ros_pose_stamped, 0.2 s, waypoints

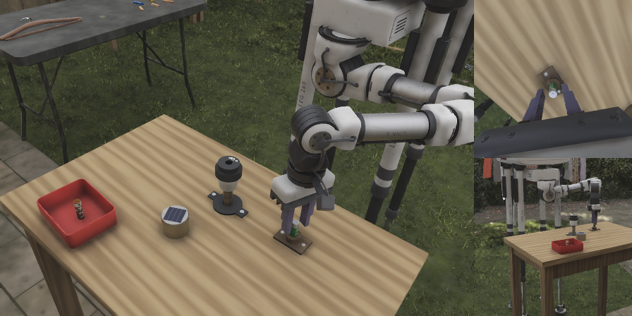R 610 157 53, 1 0 -100, 95 -33 1, 34. Base. Camera 1115 430 637, -60 -52 -61, -67 74 4
pose: {position: {x: 0.6098, y: 0.1572, z: 0.0528}, orientation: {x: 0.814, y: 0.581, z: 0.001, w: 0.003}}
gripper: {position: 0.0339}
base: {forward: 0.0000, left: 0.0000, turn_left: 0.000}

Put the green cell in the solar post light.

pose: {position: {x: 0.6098, y: 0.1573, z: 0.0508}, orientation: {x: 0.814, y: 0.581, z: 0.001, w: 0.003}}
base: {forward: -0.0001, left: 0.0000, turn_left: 0.000}
